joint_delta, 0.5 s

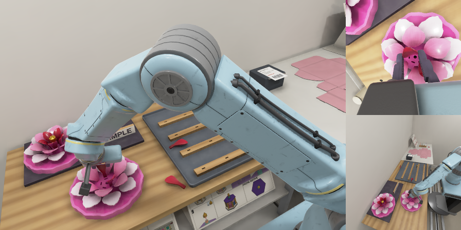R joints -52 45 -10 92 -34 30 75, 540 405 86, 46 2 -89, -22 -97 -13, 29. Torso joints 530. Base. Camera -27 386 615, 74 -32 -59, -45 -89 -8

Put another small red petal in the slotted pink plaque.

R503508503497503498499492 B500500500
